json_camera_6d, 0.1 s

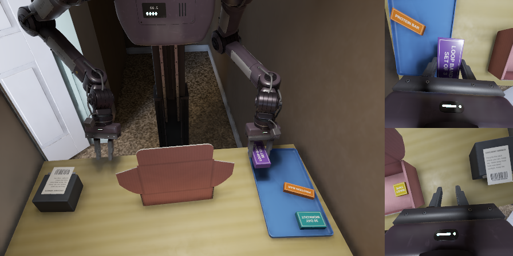R -315 102 892, -3 97 24, -100 -4 3, 33. L 247 92 919, 1 85 53, -100 5 -6, 54. Base. Camera 824, 1 -72 -69
{"right": {"position": [-0.315, 0.102, 0.892], "rotation": [-0.039, 0.240, -0.970, -0.999, -0.040, 0.031], "gripper": 0.033}, "left": {"position": [0.247, 0.092, 0.919], "rotation": [0.078, 0.524, -0.848, -0.997, 0.052, -0.059], "gripper": 0.054}, "base": [0.000, 0.000, 0.000]}

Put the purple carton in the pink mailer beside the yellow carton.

{"right": {"position": [-0.315, 0.102, 0.892], "rotation": [-0.039, 0.240, -0.970, -0.999, -0.040, 0.031], "gripper": 0.033}, "left": {"position": [0.196, 0.100, 0.910], "rotation": [0.087, 0.516, -0.852, -0.996, 0.056, -0.068], "gripper": 0.053}, "base": [0.000, 0.000, 0.000]}
